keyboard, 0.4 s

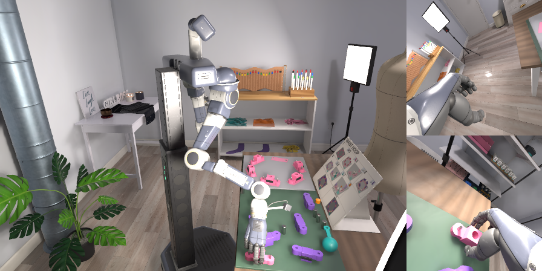R 175 811 781, -1 100 0, -28 0 -96, 47, tips 15 15 125, 24 78 126, 6 77 126, -10 40 66, -21 39 59. L 49 636 1883, 0 100 0, -91 0 -42, 49, tips 15 -15 124, 21 -79 125, 4 -79 125, -12 -79 122, -28 -81 109. Base. Camera 849, -2 38 93, 100 4 0

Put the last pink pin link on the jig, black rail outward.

R> f3 x27 thumb 0 4 0 index 0 -7 0 middle 0 -7 0
